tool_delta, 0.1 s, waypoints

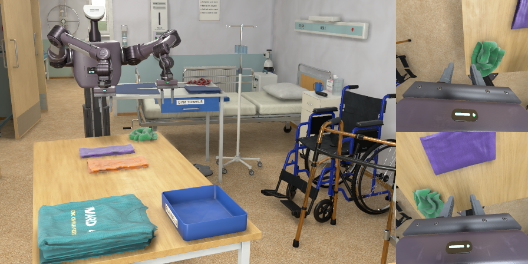R -478 497 2213, 0 100 1, -98 0 -17, 40. L -166 477 2339, 1 100 0, -98 0 -18, 40. Base. Camera 1530, 0 27 96, 100 0 0

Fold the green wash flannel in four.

R499499499500500500500 L499499501500500500500 B484522500
